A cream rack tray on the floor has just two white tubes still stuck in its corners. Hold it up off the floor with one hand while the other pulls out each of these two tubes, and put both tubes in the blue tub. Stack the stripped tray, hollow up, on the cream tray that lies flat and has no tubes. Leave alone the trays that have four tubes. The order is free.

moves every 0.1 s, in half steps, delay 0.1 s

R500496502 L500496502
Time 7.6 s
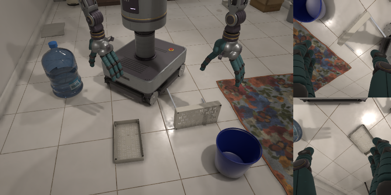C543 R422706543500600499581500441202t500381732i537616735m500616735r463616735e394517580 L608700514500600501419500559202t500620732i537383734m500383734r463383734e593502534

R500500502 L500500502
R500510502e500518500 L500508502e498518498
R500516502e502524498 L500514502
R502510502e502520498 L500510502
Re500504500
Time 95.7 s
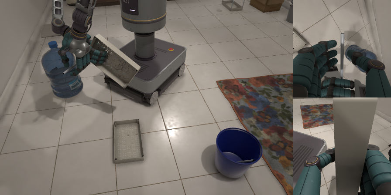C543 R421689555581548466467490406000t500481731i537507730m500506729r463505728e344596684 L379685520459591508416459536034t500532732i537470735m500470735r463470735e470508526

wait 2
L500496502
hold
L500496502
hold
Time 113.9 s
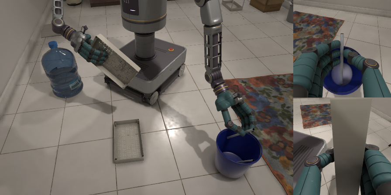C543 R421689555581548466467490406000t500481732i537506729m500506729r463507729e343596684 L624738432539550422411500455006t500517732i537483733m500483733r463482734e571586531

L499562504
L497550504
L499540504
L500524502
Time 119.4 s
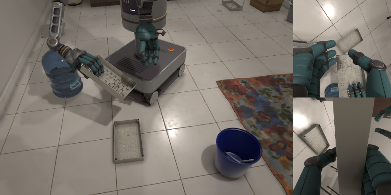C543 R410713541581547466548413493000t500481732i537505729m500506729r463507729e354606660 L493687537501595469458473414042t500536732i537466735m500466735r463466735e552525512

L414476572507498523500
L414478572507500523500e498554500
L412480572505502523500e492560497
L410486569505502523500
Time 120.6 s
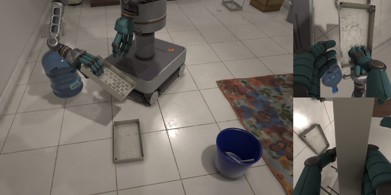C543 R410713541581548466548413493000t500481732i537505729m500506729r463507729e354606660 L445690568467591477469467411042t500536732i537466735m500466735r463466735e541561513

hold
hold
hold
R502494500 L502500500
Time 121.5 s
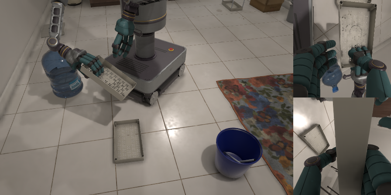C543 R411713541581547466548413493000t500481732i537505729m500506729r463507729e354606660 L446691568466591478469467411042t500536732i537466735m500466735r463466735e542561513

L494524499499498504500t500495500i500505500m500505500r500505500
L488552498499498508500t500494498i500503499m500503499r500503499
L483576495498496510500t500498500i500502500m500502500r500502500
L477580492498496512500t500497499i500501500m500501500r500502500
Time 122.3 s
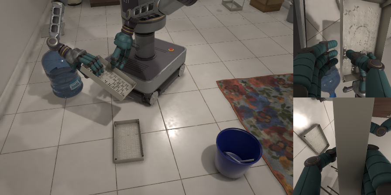C543 R410713541581548466548413493000t500481732i537505729m500506729r463507729e354606660 L438715564460588475474463411028t500528730i537472734m500472734r463472734e542581520

L489520494i500499501m500499501
hold
Lt500502501
hold
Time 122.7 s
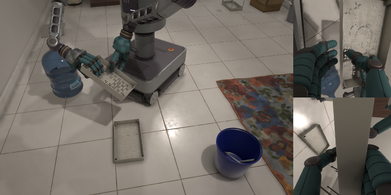C543 R411713541581547466548413493000t500481732i537505729m500506729r463507729e354606660 L436718563460588476474464411032t500531732i537471735m500471735r463471735e541582520

Lt500489501i500506501m500506501r500506501
Lt500486499i500511497m500511497r500511497
Lt500485498i500512497m500512497r500512497
Lt500485497i500513496m500513496r500513496
Li500510498m500510498r500511498
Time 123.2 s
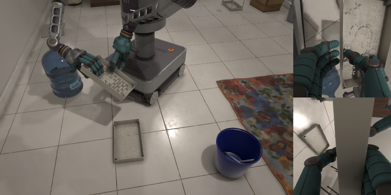C543 R411713541581547466548413493000t500481732i537505729m500506729r463507729e354606660 L436718563460588476474464411009t500518731i537481733m500481733r463481733e541582520

Li500510497m500510497r500510497
Lt500492498i500510497m500511497r500512496
Lt500488495i500511496m500512496r500514494
R502496502 Lt500485494i500511496m500512495
Lt500481492i500512495m500513494r500514494
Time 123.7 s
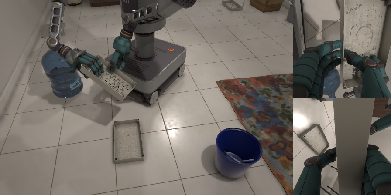C543 R410713541581547466548413493000t500481732i537505729m500506729r463507729e354606660 L436718564460588476473464411000t500515731i537490731m500488732r463486732e541582520

Lt500478490i500513494m500513494
Lt500477489
hold
Rt500505499i500499500m500498500r500498500
R504494503t500502500m500499500r500499500
R504492503t500499500i500501500m500501500r500501500
R504490503
R499490504t500499499i500502499m500502499r500501499
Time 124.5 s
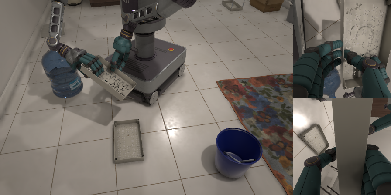C543 R411712541581547466548413493000t500479733i537506730m500507730r463508730e354605660 L436718564460589476474464410000t500514731i537490731m500488732r463486732e541582520

R495486505t500499499i500503500m500502500r500502500
R491482507t500495499i500508501m500507501r500507501
R487476506t500489499i500517503m500516503r500517503
R482476509t500482499i500523504m500523504r500523504
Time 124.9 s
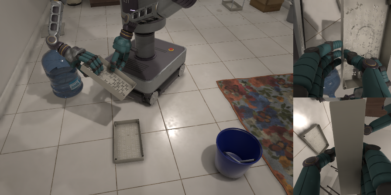C543 R409710542581547466548413493008t500475732i537511730m500511730r463513730e352604661 L436718563460588476474464411000t500514731i537490731m500488732r463487732e541582520

R476474512t500476498i500524503m500524503r500524503
R469472516t500479499i500524502m500524502r500523502
R459468518t500483500i500522501m500522501r500522501
R446464524t500488501i500518501m500518501r500517501
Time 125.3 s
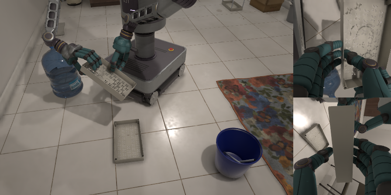C543 R404705544581547466548413493060t500452731i537540734m500540734r463541734e349600664 L436718563460588476474464410000t500514731i537490731m500488732r463487732e541582520

R433458528
R426452533i500506500r500505500 L502498498
R420450534 L509510481
R416448536e481472517 L516526460498502500500
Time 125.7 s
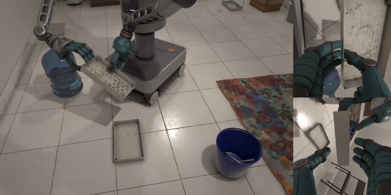C543 R390696550581548465548413493082t500443732i537554734m500554735r463554735e344594670 L436719563460589476474464410000t500514731i537490731m500488732r463487732e541582520

R420450534m500501500e486476514 L521538441496510497500
R426454531e489478508 L525544429495518493500
R437460529e490480502 L529550419492524489500
R448466522e492484499 L531556414490528486500
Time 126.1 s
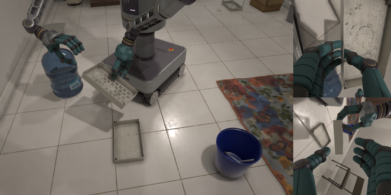C543 R373687557581548465548413493083t500443732i537555734m500554735r463555735e339587675 L441728550461589477465463414000t500514731i537490731m500488732r463487732e542578519

R470480512 L532556412490530486500
R489490504 L532554410492528487500
L532554410492528487500e443474487
R504498501 L532556412490528484500e438486493
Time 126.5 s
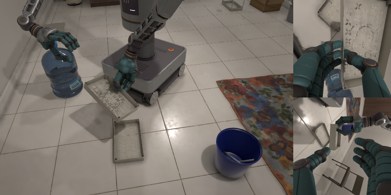C543 R367683559581547466548413493083t500443732i537555734m500554735r463555735e338585676 L448743529465591480442462428000t500514731i537490731m500488732r463487732e533570515

L531556414488528484500e438494497
L531556414488528486500e439504501
L530556411490528486500e441512505
L532556412490528484500
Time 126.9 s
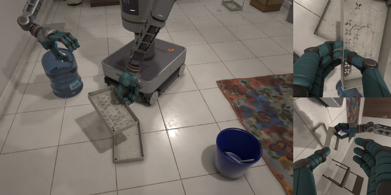C543 R368683559581547466548413493083t500443732i537555734m500554735r463555735e338585676 L454754513469593481427464443000t500514731i537490731m500488732r463487732e525570514

L532554410488528484500
L531556414488528486500
L532556412488526486500
L533556416488526486500
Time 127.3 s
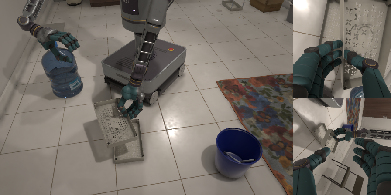C543 R368683559581547466548413493083t500443732i537555734m500554735r463555735e338585676 L460767495474595482413469462000t500514731i537490731m500488732r463487732e516575517

L531552420488526486500
L528548425488524488500
L522542435487520490500
L520534446489516490500
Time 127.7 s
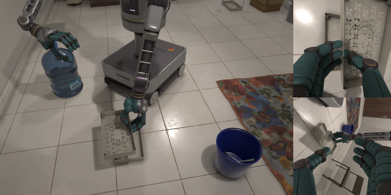C543 R368683559581547466548413493083t500443732i537555734m500554735r463555735e338584676 L467780476479596481404476484000t500514731i537490731m500488732r463487732e509591525

L513518470491508495500
hold
hold
hold
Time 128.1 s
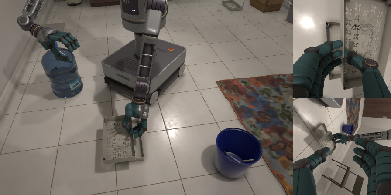C543 R368683559581547466548412493083t500443732i537555734m500554735r463555735e338585676 L468782472480596479403478488000t500514731i537490731m500488732r463487732e508595528

hold
hold
hold
L500496502
hold
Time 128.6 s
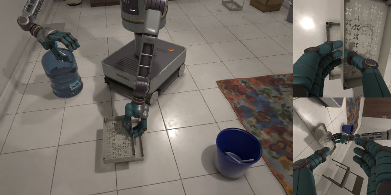C543 R368683559581547466548412493083t500443732i537555734m500554735r463555735e338585676 L468782472481596478403478488000t500514731i537490731m500488732r463487732e507595527

hold
hold
L511504522
L524512544
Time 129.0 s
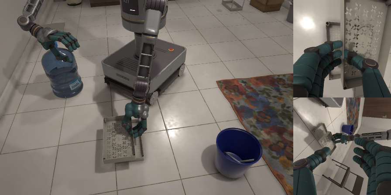C543 R368683559581547466548412493083t500443732i537555734m500554735r463555735e338585676 L468782472481596478403478488000t500514731i537490731m500488732r463487732e507595528

L535520564
L537524564500500502500
L533536562
L529546551
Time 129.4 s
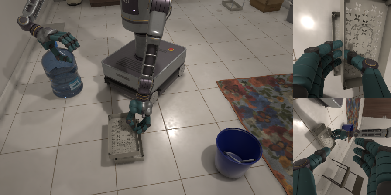C543 R368683559581547466548412493083t500443732i537555734m500554735r463555735e338585676 L475788485481596478403478488000t500514731i537490731m500488732r463487732e512596527

L521550536
L513548518
L507542509
L501536504
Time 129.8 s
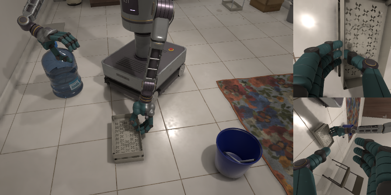C543 R368683559581547466548412493083t500443732i537555734m500554735r463555735e338585676 L479799491481596479403478488000t500514731i537490731m500488732r463487732e517607534

L500524500500498500500
L500516500
L500504500
Lt500492496i500510496m500512495r500512495
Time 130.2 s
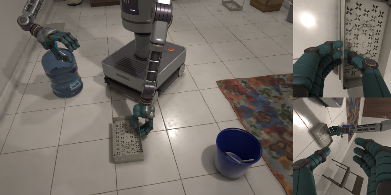C543 R368683559581547466548412493083t500443732i537555734m500554735r463555735e338585676 L479804491481596479403478487000t500514731i537490731m500489731r463487732e516615541

Lt500488493i500512495m500513494r500513494
Lt500484492m500513494r500513494
Lt500485493i500509496m500509496r500509496
L500500502t500494498i500502499m500502499r500502499
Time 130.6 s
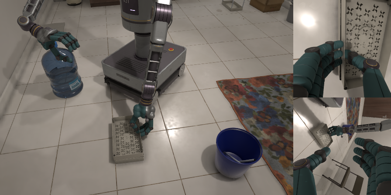C543 R368683559581547466548412493083t500443732i537555734m500554735r463555735e338585676 L479804491481596479403478487000t500517731i537493730m500491730r463490731e516615541

Lt500500501i500498501m500498501r500498501
Li500497501m500497501r500497501
Lt500501500i500497501m500497501r500496501
Lt500501499i500496500m500496500r500495501
Lt500506499i500492501m500493501r500490502
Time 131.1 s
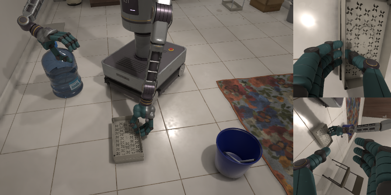C543 R368683559581547466548412493083t500443732i537555734m500554735r463555735e338585676 L479804491481596479403478487004t500520732i537489731m500488731r463489730e516615542

Lt500514499i500485502m500485502r500482503
Lt500517499i500481503m500482502r500478504
Lt500512500m500486502r500472505
Lt500506500r500468506
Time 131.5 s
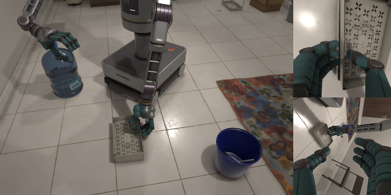C543 R368683559581547466548412493083t500443732i537555734m500554735r463555735e338585676 L479804491481596479403478487031t500532731i537474733m500473733r463480730e516615541

Li500496501m500497501r500469506
L500502502r500471507
L499492504r500473506
L501474504r500475507
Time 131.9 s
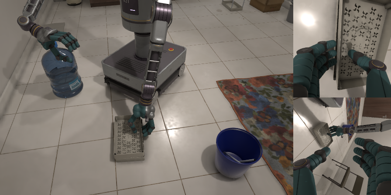C543 R368683559581547466548412493083t500443732i537555734m500554735r463555735e338585676 L478803491481596480403478486039t500536732i537468734m500468734r463466731e515614540

L501458506r500479505
L502442502r500491503
L500424502r500514499e503422444
L498414500r500523497e499412443
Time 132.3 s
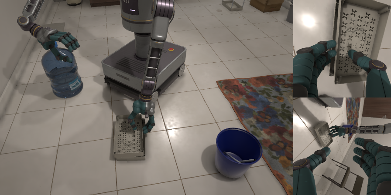C543 R368683559582547466548412493083t500443732i537555734m500554735r463555735e338585675 L479794491481596478403478487040t500536732i537468734m500467735r463443738e517604532

L498414502r500521497e496414449
L500418502r500512498e498420457
L500426502e497430467
L500438500e496442475
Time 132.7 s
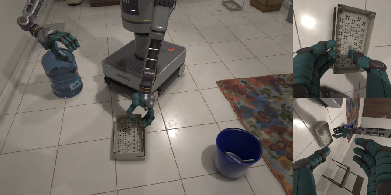C543 R368683559582547466548412493083t500443732i537555734m500554735r463555735e338585676 L479777492481596478403478487040t500536732i537468734m500467735r463466735e517586521

L500462500e496466487
L500484502e497490495
Le500502500
hold
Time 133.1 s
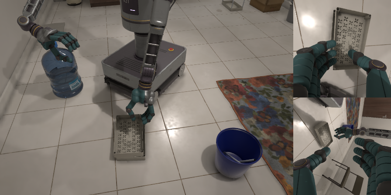C543 R368683559581547466548412493083t500443732i537555734m500554735r463555735e338585676 L478771491481596479403478487040t500536732i537468734m500467735r463467735e516577517

hold
hold
hold
L510520502504504501500t500496500i500505500m500505500r500505500
L520546503506508501500
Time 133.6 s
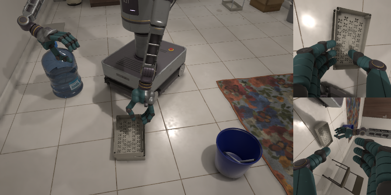C543 R368683559581547466548412493083t500443732i537555734m500554735r463555735e338585676 L479771491481596479403478487040t500536732i537468734m500467735r463467735e517577517

L528566504508512501500t500496500i500505500m500505500r500505500
L528570504510512503500t500496500m500503500r500504500
L524570502508510503500t500496499i500502499m500502499r500503499
L514568500506506501500t500499500i500501500m500501500r500502500
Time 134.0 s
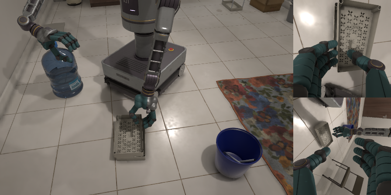C543 R368683559581547466548413493083t500443732i537555734m500554735r463555735e338585676 L483783492479597487403478493030t500532732i537473734m500473735r463472735e523590523

L502560498t500498500i500502500m500502500r500502500
L494550497498500500500t500494498i500504499m500504499r500504499
L492538497t500499500i500500501m500501500r500501500
L492530497i500499500m500499500r500499500
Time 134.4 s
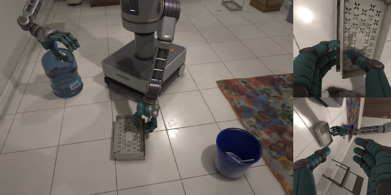C543 R368683559581547466548413493083t500443732i537555734m500554735r463555735e338585676 L484797492478597492403478495025t500529731i537475734m500475734r463475734e524607534

L496516497
L498504500t500502501i500499500
Lt500501501
hold
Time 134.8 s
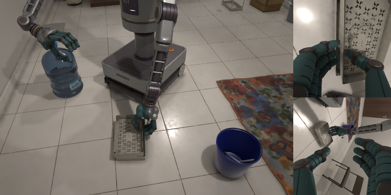C543 R368683559581547466548412493083t500443732i537555734m500554735r463555735e338585676 L483801492478597491403478495026t500528731i537474734m500474734r463474734e522614539

hold
hold
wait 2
L498496500
hold
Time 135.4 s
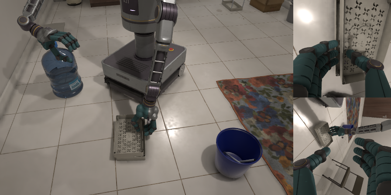C543 R368683559581547466548412493083t500443732i537555734m500554735r463555735e338585676 L483801492479597490403478495027t500529732i537474734m500474734r463474734e522613539

hold
hold
Lt500486498i500511497m500511497r500511497
hold
Lt500485498i500511497m500511497r500511497
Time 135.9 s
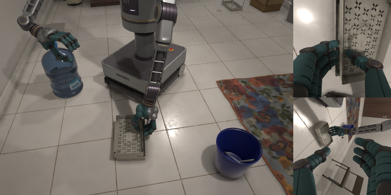C543 R368683559581547466548412493083t500443732i537555734m500554735r463555735e338585676 L483801492479597490403478495017t500524731i537479733m500479733r463479733e522613539

Lt500489498i500510498m500510498r500510498
Lt500493499i500510498m500509498r500510498
Lt500490498i500510498m500509498r500510498
Lt500485496i500511496m500510497r500511496
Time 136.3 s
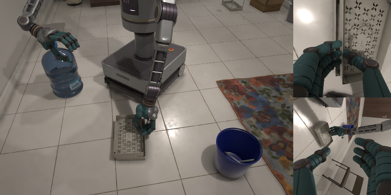C543 R368683559581547466548412493083t500443732i537555734m500554735r463555735e338585676 L483801492479597490403478495000t500516731i537488732m500488731r463487732e522613539

Lt500482494i500513494m500511496r500513494
Lt500480493i500513494m500512495r500514494
Lt500478490m500513494
Lt500476488i500513494
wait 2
L500490502
L502482502
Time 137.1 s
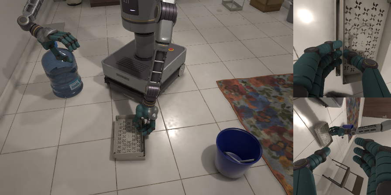C543 R368683559581547466548412493083t500443732i537555734m500554735r463555735e338585676 L483801492479597490403478495000t500514732i537489732m500489732r463488732e522613539

L504474499
L509472497500502502500
L507478497
hold
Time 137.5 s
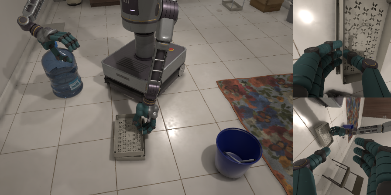C543 R368683559581547466548412493083t500443732i537555734m500554735r463555735e338585676 L483797492479597490402478495000t500514732i537489732m500489732r463488732e523608534

hold
hold
L512500498500504502500
L523506495500506502500
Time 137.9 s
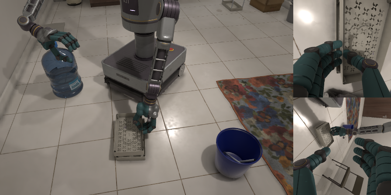C543 R368683559581547466548412493083t500443732i537555734m500554735r463555735e338585676 L484797491479597490403478496000t500514732i537489732m500489732r463488732e524607534

L523512495500506502500
L510514498
L504512501
L500508502e498526524
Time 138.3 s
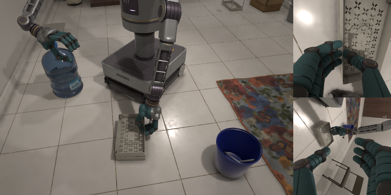C543 R368683559581547466548412493083t500443732i537555734m500554735r463555735e338585676 L487799491478597492403478500000t500515732i537489732m500489732r463488732e527612538

L502502498e500518516
Le500512510
hold
L500498502
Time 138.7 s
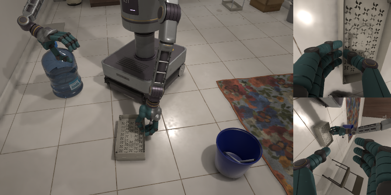C543 R368683559581547466548412493083t500443732i537555734m500554735r463555735e338585676 L488801491478597491403478499000t500514732i537490732m500489732r463488732e527614540

Lt500496498i500505498m500506498r500506498
L500498502500500500500t500499499i500502499m500502499r500502499
Lt500500499i500499500m500499500r500499500
Lt500500499i500498500m500498500r500498500
